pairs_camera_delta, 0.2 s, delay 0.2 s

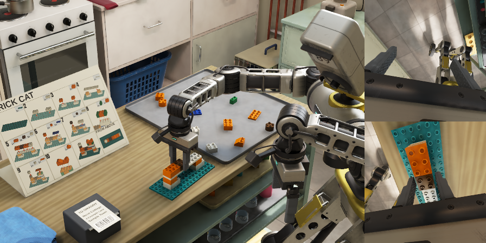R -8 133 1722, 0 85 53, -78 -33 53, 40. L 229 178 1238, 0 85 52, -9 -52 85, 110. Base. Camera 1081, 0 -85 -52

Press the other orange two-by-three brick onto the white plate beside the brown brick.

R: position x=+0 y=-6 z=-3 rotation rx=-0.5 ry=+0.0 rz=+0.1 grip=+1 | L: position x=+0 y=-1 z=+0 | base forward=+0 left=+0 turn_left=+0.0
